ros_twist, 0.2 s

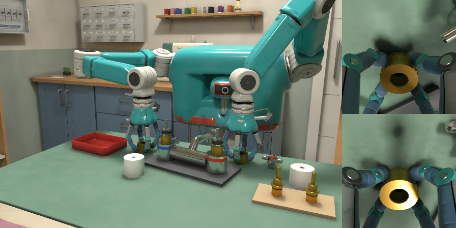R 420 -185 19, -1 0 -100, 75 66 -1, 39, tips 0 -26 123, 26 0 122, 0 26 123, -26 0 123. L 406 114 21, 0 0 -100, 9 100 0, 39, tips 0 27 122, 27 0 123, 0 -26 123, -26 0 123. Base. Camera 1262 230 338, -91 -35 -23, -36 93 0

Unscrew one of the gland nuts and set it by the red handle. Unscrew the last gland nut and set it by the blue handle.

right_twist: {linear: {x: 0.000, y: -0.001, z: 0.086}, angular: {x: 0.00, y: 0.00, z: 0.00}}
right_gripper: {position: 0.045}
right_thumb: {thumb_x: 0.000, thumb_y: -0.018, thumb_z: 0.001}
right_index: {index_x: 0.014, index_y: 0.000, index_z: 0.002}
right_middle: {middle_x: 0.000, middle_y: 0.014, middle_z: 0.002}
right_ring: {ring_x: -0.014, ring_y: 0.000, ring_z: 0.002}
left_twist: {linear: {x: -0.001, y: 0.001, z: 0.092}, angular: {x: 0.00, y: 0.00, z: 0.00}}
left_gripper: {position: 0.045}
left_thumb: {thumb_x: 0.000, thumb_y: 0.019, thumb_z: 0.001}
left_index: {index_x: 0.014, index_y: 0.000, index_z: 0.002}
left_middle: {middle_x: 0.000, middle_y: -0.014, middle_z: 0.002}
left_ring: {ring_x: -0.014, ring_y: 0.000, ring_z: 0.002}
cmd_vel: {linear: {x: 0.000, y: 0.000}, angular: {z: 0.00}}
